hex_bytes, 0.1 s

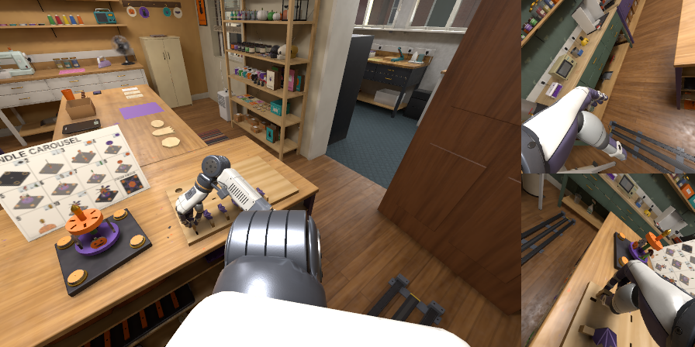R -230 560 454, -5 100 -3, -87 -6 -50, 0, tips 15 38 124, 16 58 125, 6 44 68, -10 40 60, -21 40 54. L -549 330 -314, 0 100 0, 99 0 -16, 96, tips 15 12 123, 21 -106 124, 4 -106 125, -13 -107 122, -28 -104 102. Base. Head -81 37. Camera 631, 0 61 80, 100 0 0

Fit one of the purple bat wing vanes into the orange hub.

77E8E977F7FF7FD7F2FFF80D8068018008008008008008007FB80B7EE800800800800800800800800800000800800800800800800800800800800800800800800800800800800800800
